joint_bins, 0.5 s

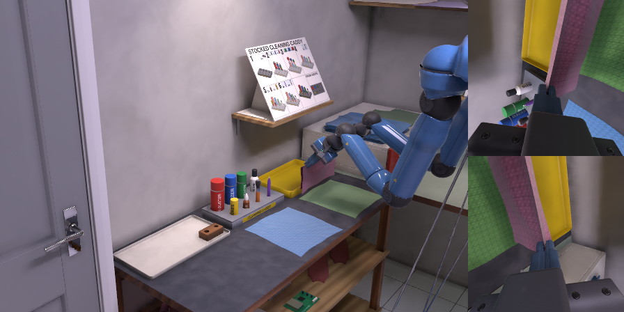R joints -10 9 112 -6 -79 -82, 609 -146 168, 68 2 -74, 74 1 68, 3. L joints -22 12 108 -15 -80 -70, 607 62 169, 68 0 -74, -74 -1 -68, 3. Torso joints 688. Base. Camera -414 1703 938, 61 -71 -36, -76 -66 0

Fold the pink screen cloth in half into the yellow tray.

145 146 86 137 185 115 0 124 152 75 109 184 145 14 128 128 128 128
